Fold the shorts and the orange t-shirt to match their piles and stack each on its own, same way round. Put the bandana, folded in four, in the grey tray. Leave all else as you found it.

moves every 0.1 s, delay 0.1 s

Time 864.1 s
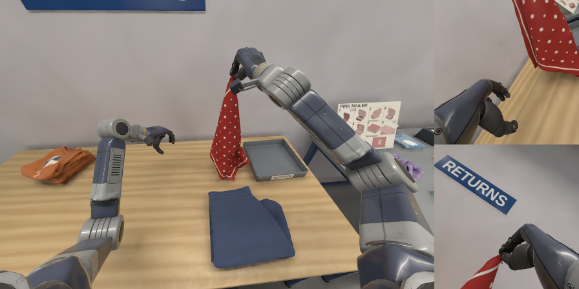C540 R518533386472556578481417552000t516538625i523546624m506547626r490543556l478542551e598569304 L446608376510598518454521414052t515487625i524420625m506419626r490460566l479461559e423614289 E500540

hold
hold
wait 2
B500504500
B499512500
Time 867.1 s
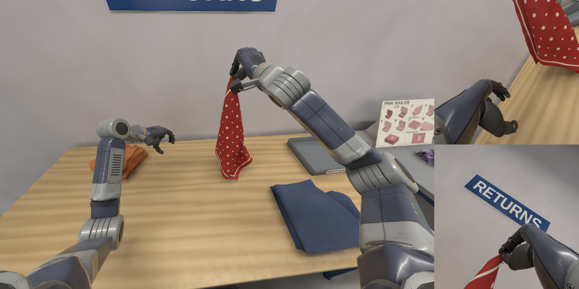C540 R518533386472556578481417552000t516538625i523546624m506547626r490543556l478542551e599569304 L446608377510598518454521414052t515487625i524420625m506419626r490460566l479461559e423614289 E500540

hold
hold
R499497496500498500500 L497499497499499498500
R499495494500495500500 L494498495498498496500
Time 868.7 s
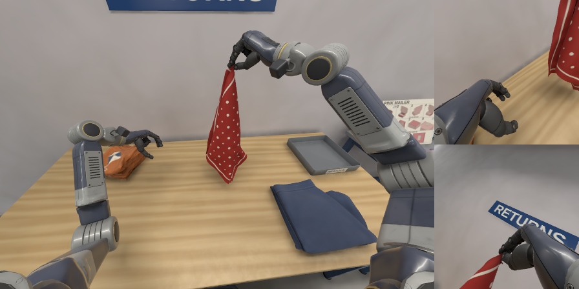C540 R515524374443559557458419541000t516539625i523546624m506548626r490543556l478542551e607561298 L437606367540592502477512403052t515487625i524420625m506419626r490460566l479461559e420615286 E500540

R498496490499491500500 L498500491497496492500
R498495490499491500500 L499500490498496491500
R498496490500492499500 L499500490498495491500
R498496490500492499500 L499500490498495491500
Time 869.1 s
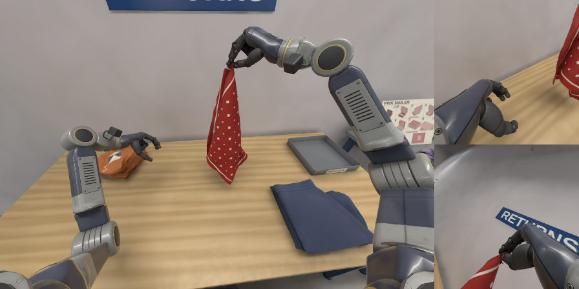C540 R514522370435559548453419536000t516539625i523546624m506548626r490543556l478542551e605564300 L436605363552586502486511402052t515487625i524420625m506419626r490460566l479461559e421617284 E500540

R498496490500492500500 L500500490499495491500
R498496490500492500500 L500501489498495491500
R498496491500492499500 L500500489498495491500
R498495491500492499500 L500500490499495491500
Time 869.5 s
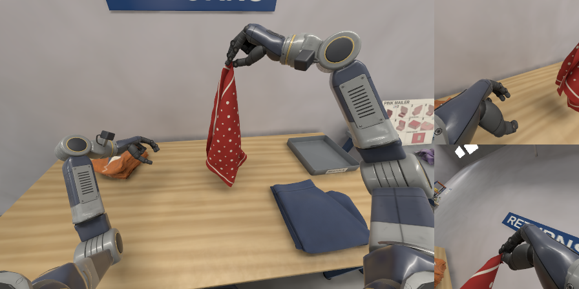C540 R513520366431560541448420530000t516539625i523546624m506548626r490543556l478542551e602566302 L436606359563578504495509401052t515487625i524420625m506419626r490460566l479461559e423621280 E500540

R498496490499492500500e496499503 L501501490499495491500
R498497490499492500500e496498503 L501501490498495491500
R499497491500492500500e493501505 L503500489498495491500
R498497490500492500500 L503500489498495490500
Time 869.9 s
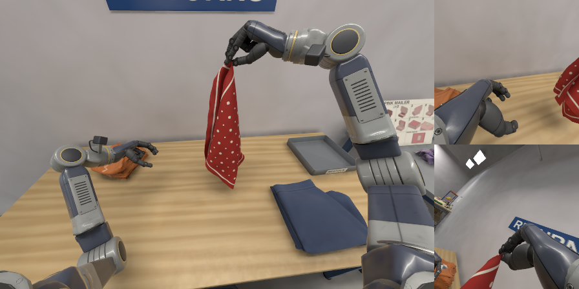C540 R511519362427561531444420524000t516539625i523546624m506548626r490543556l478542551e600566303 L437606355572569508504507400052t515487625i524420625m506419626r490460566l479461559e426625275 E500540

R498498491500492499500 L503501490498495490500
R497497491500492499500 L504500490499496491500
R498497491500493500500 L505500489499496491500
R498498490500493500500 L506500489498495492500
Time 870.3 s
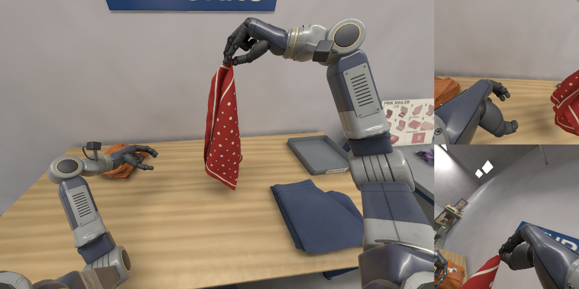C540 R510518358424561523442421517000t515539625i523546624m506548626r490543556l478542551e597566306 L439605351581558512512503401052t515487625i524420625m506419626r490460566l479461559e430629270 E500540

R499499492500494500500 L505500491498496493500
R500499494500495500500 L504500493499497495500
L502500496500499497500
hold
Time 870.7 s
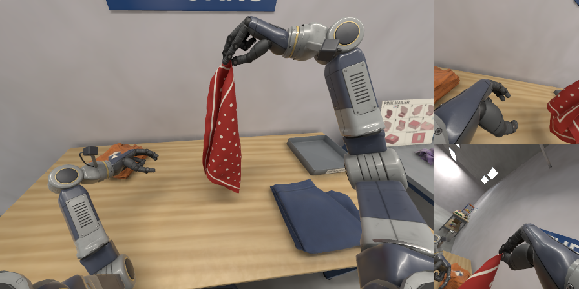C540 R510518356423561516440421512000t515539625i523546624m506548626r490543556l478542551e595566307 L441605348585550515518500402052t515487625i524420625m506419626r490460566l479461559e434632266 E500540

hold
hold
hold
hold
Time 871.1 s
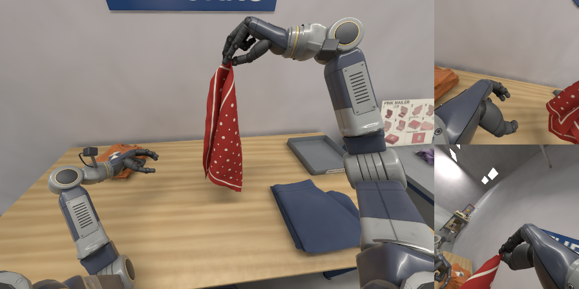C540 R510518356423561516440421512000t515539625i523546624m506548626r490543556l478542551e595566307 L441605348585550515517500402052t515487625i524420625m506419626r490460566l479461559e434632266 E500540

hold
hold
hold
R500500498
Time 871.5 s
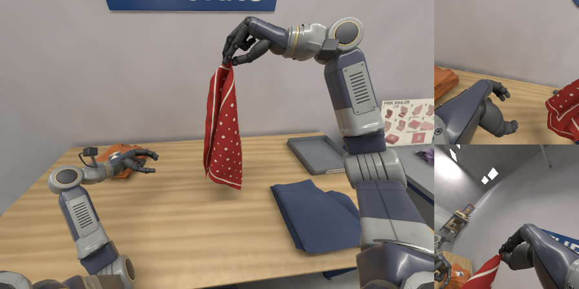C540 R510518356423561516440421513000t515539625i523546624m506548626r490543556l478542551e595566307 L441605348585550515517500402052t515487625i524420625m506419626r490460566l479461559e434632266 E500540

hold
hold
hold
hold
hold
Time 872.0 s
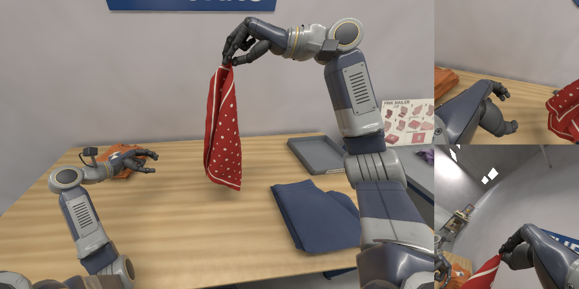C540 R510518356423561516440421513000t515539625i523546624m506548626r490543556l478542551e595567307 L441605348585550515517500402052t515487625i524420625m506419626r490460566l479461559e434632266 E500540

hold
hold
hold
hold
hold
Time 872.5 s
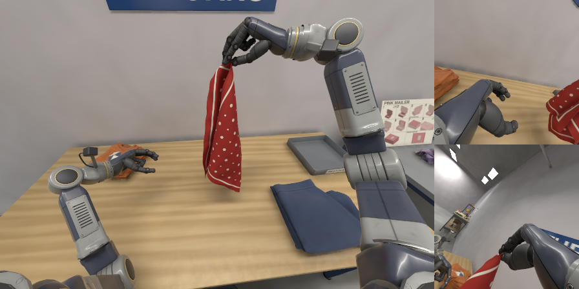C540 R510518356423561516440421513000t515539625i523546624m506548626r490543556l478542551e595567307 L441605348585550515517500402052t515487625i524420625m506419626r490460566l479461559e434632266 E500540

hold
hold
hold
hold
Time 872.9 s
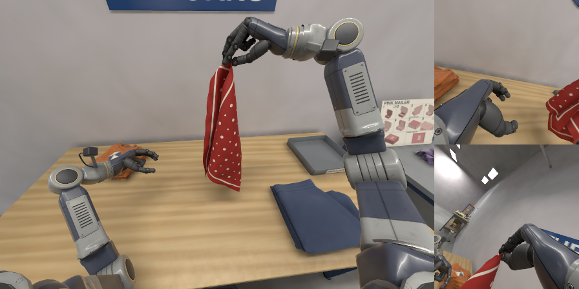C540 R510518356423561516440421513000t515539625i523546624m506548626r490543556l478542551e595567307 L441605348585550515517500402052t515487625i524420625m506419626r490460566l479461559e434632266 E500540

hold
hold
hold
hold
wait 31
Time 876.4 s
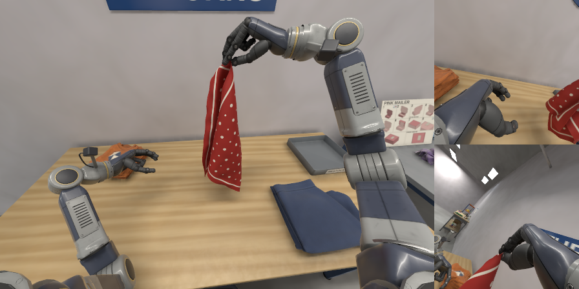C540 R510518356423561516440421513000t515539625i523546624m506548626r490543556l478542551e595567307 L441605348585550515517500402052t515487625i524420625m506419626r490460566l479461559e434632266 E500540

hold
hold
hold
hold
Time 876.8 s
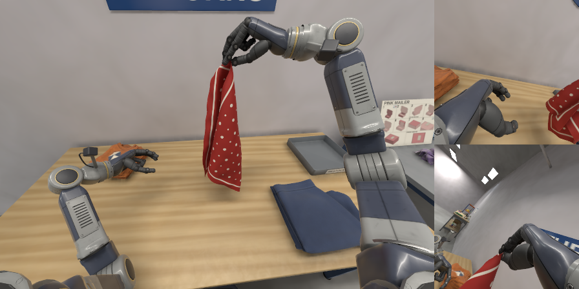C540 R510518356423561516440421513000t515539625i523546624m506548626r490543556l478542551e595567307 L441605348585550515517500402052t515487625i524420625m506419626r490460566l479461559e434632266 E500540

hold
hold
hold
hold
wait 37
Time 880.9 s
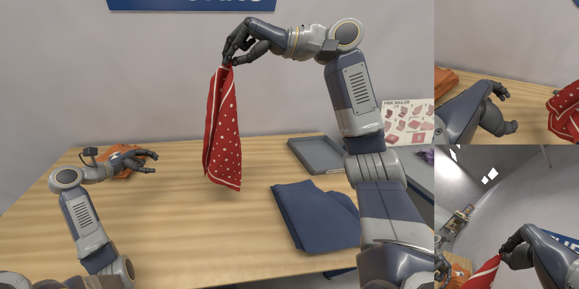C540 R510518356423561516440421513000t515539625i523546624m506548626r490543556l478542551e595567307 L441605348585550515517500402052t515487625i524420625m506419626r490460566l479461559e434632266 E500540

hold
hold
hold
hold
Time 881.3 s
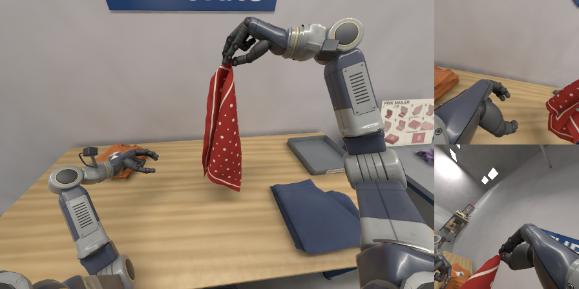C540 R510518356423561516440421513000t515539625i523546624m506548626r490543556l478542551e595567307 L441605348585550515517500402052t515487625i524420625m506419626r490460566l479461559e434632266 E500540

hold
hold
hold
hold
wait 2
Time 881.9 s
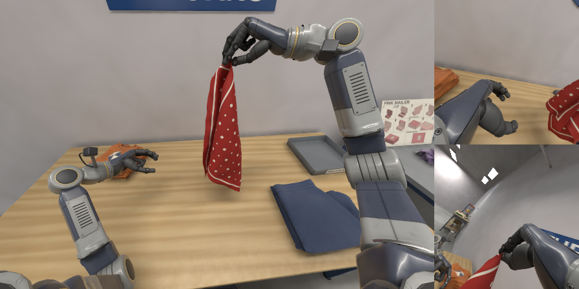C540 R510518356423561516440421513000t515539625i523546624m506548626r490543556l478542551e595567307 L441605348585550515517500402052t515487625i524420625m506419626r490460566l479461559e434632266 E500540

hold
hold
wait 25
L506500495500497500500t500499500i500501500m501501500
L513500491500495499500t501489499i499506500m500506499r500500499l500500499
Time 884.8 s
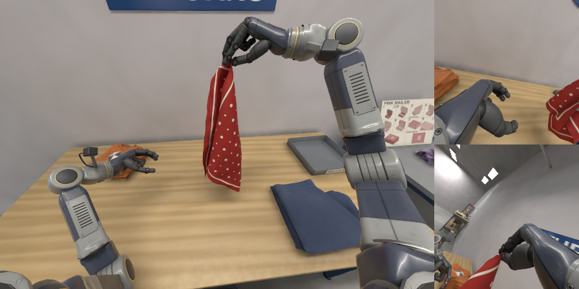C540 R510518356423561516440421513000t515539625i523546624m506548626r490543556l478542551e595567307 L441605348585550516518500402052t515487625i524420625m506419626r490460566l479461559e434632266 E500540

L520500486501492498500t500497500i500503500m500504500r500501500l500500501
L525499484501490498500t501487498i499507499m500507498r500500499l500500499
L528500484501489498500t499503500i500499500m500499500r500500501l500500501
L528500486501489497500
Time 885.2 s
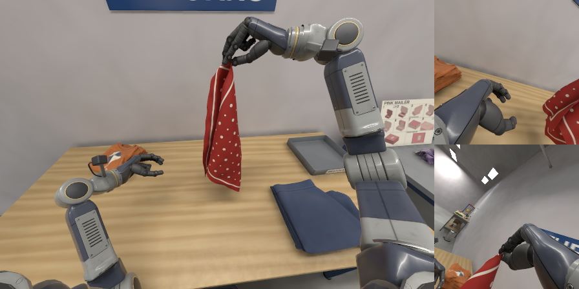C540 R510518356423561516440421512000t515539625i523546624m506548626r490543556l478542551e595567307 L450606343584548527531500405036t516477624i523426625m506426624r490460565l479461559e442636257 E500540

L528500489501490497500m500497501
L528500492501490498500
L528501495501489498500t500501500
L529501496501489497500
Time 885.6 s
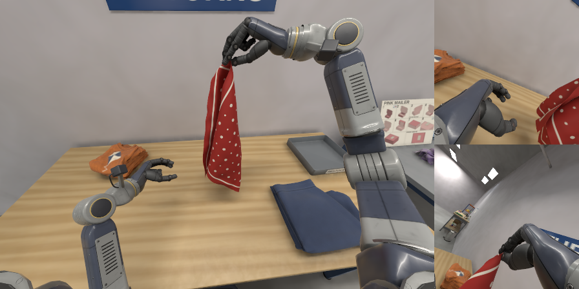C540 R510518356423561516440421513000t515539625i523546624m506548626r490543556l478542551e595567307 L462606340580544541546500411046t515483624i524423625m506423625r490460566l479461560e451638242 E500540

L529502497502490497500
L529504498502491498500
L529506498502490498500
L528506499502490498500
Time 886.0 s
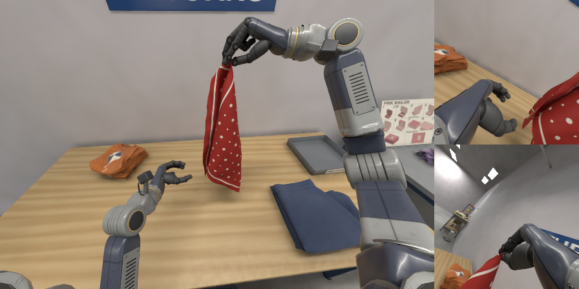C540 R510518356422561516440421513000t515539625i523546624m506548626r490543556l478542551e595567307 L475607340574541554559500419046t515484624i524423625m506423625r490460566l479461560e454637230 E500540

L523504499501492498500
L516503499501495498500
L508502499501497499500
hold
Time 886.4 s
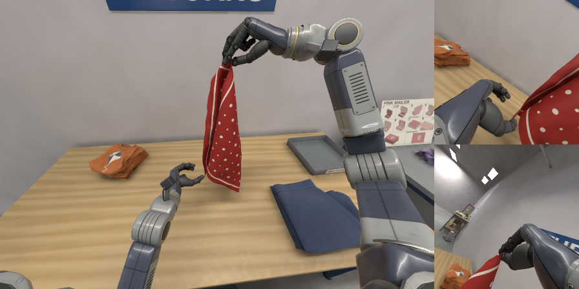C540 R510518356422561516440421513000t515539625i523546624m506548626r490543556l478542551e594567307 L484609340569537562567500425046t515484624i524423625m506423625r490460566l479461560e452636225 E500540

hold
hold
hold
hold
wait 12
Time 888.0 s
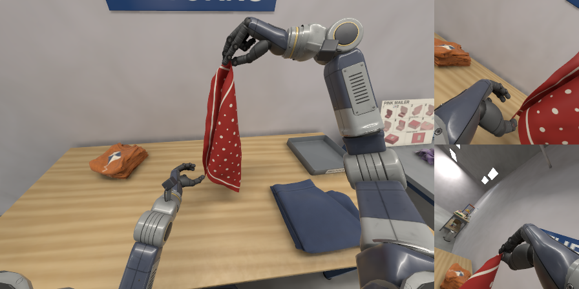C540 R510518356422561516440421513000t515539625i523546624m506548626r490543556l478542551e595567307 L484609340569537562567500426046t515484624i524423625m506423625r490460566l479461560e452636225 E500540

hold
hold
hold
hold
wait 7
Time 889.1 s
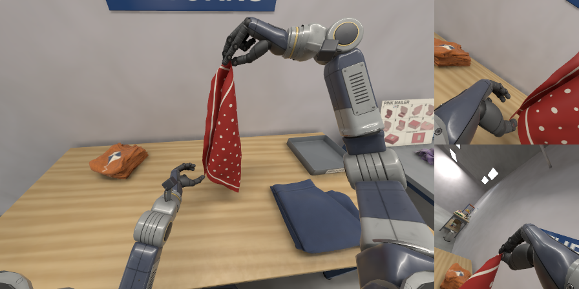C540 R510518356422561516440421513000t515539625i523546624m506548626r490543556l478542551e595567307 L484609340569537562567500426046t515484624i524423625m506423625r490460566l479461560e452636225 E500540

hold
hold
hold
hold
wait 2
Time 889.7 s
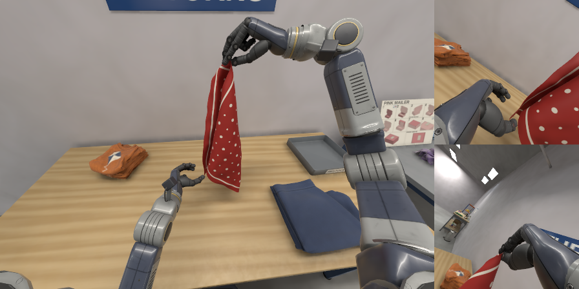C540 R510518356422561516440421513000t515539625i523546624m506548626r490543556l478542551e595567307 L484609340569537562567500426046t515484624i524423625m506423625r490460566l479461560e452636225 E500540

hold
hold
hold
hold
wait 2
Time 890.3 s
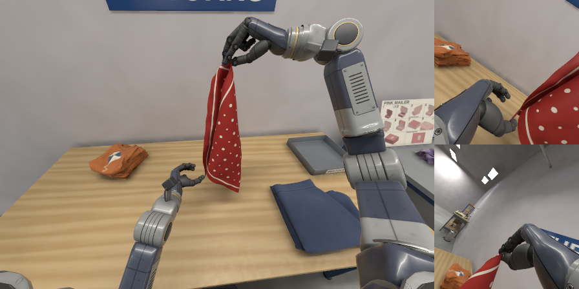C540 R510518356422561516440421513000t515539625i523546624m506548626r490543556l478542551e595567307 L484609340569537562567500426046t515484624i524423625m506423625r490460566l479461560e452636225 E500540

hold
hold
hold
hold
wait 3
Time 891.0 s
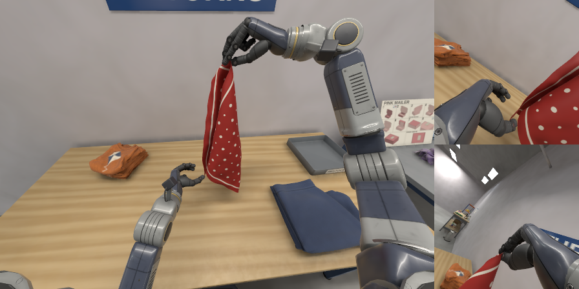C540 R510518356422561516440421513000t515539625i523546624m506548626r490543556l478542551e595567307 L484609340569537562567500426046t515484624i524423625m506423625r490460566l479461560e452636225 E500540

hold
hold
hold
L502501502
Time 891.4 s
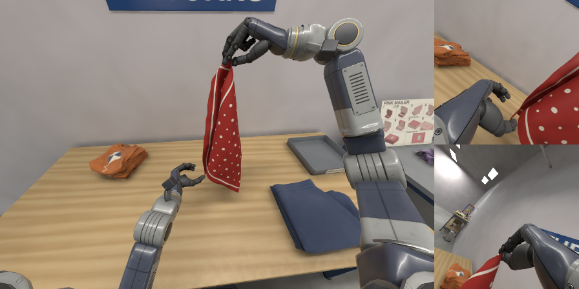C540 R510518356422561516440421513000t515539625i523546624m506548626r490543556l478542551e595567307 L484609340569537562567500426046t515484624i524423625m506423625r490460566l479461560e452636225 E500540

L505502505
L507504507
L509506509
L510506511
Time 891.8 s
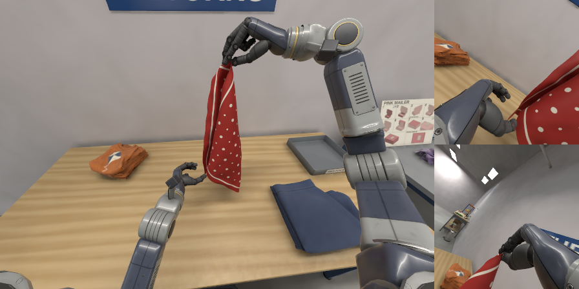C540 R510518356423561516440421513000t515539625i523546624m506548626r490543556l478542551e595567307 L486610342569537562567500426046t515484624i524423625m506423625r490460566l479461560e451636227 E500540

L510505510
L508504508
L506503505
L502501502
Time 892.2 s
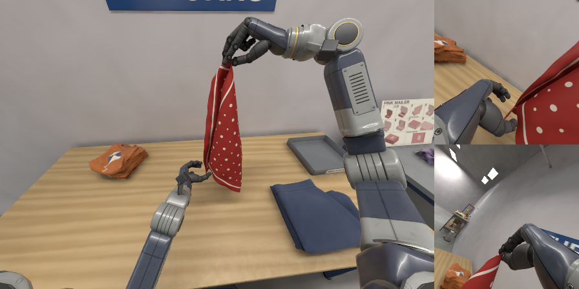C540 R510518356423561516440421513000t515539625i523546624m506548626r490543556l478542551e595567307 L490613347569537562567500426046t515484624i524423625m506423625r490460566l479461560e450637233 E500540

hold
L499499499
hold
hold
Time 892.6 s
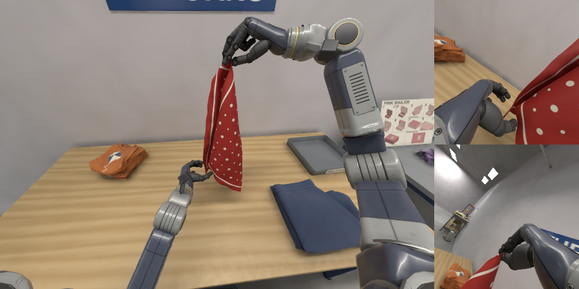C540 R510518356422561516440421513000t515539625i523546624m506548626r490543556l478542551e595567307 L491613348569537562567500426046t515484624i524423625m506423625r490460566l479461560e450637234 E500540

hold
hold
hold
hold
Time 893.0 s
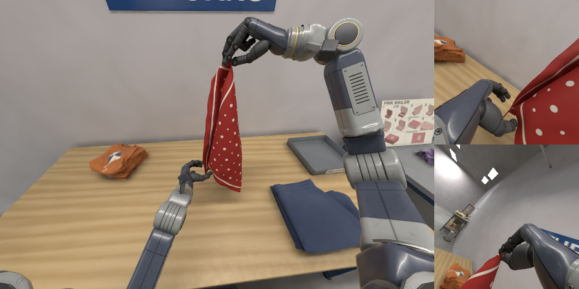C540 R510518356422561516440421513000t516539625i523546624m506548626r490543556l478542551e595567307 L491613348569537562567500426046t515484624i524423625m506423625r490460566l479461560e450637234 E500540

hold
hold
hold
hold
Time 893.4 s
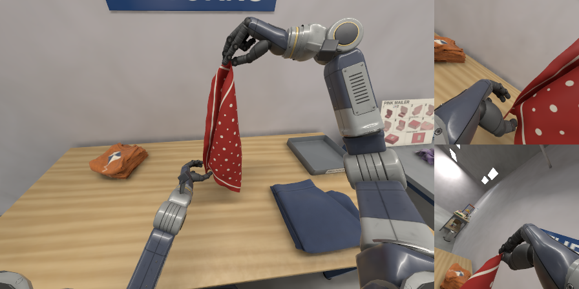C540 R510518356422561516440421513000t516539625i523546624m506548626r490543556l478542551e595567307 L491613348569537562567500426046t515484624i524423625m506423625r490460566l479461560e450637234 E500540

hold
hold
hold
hold
hold
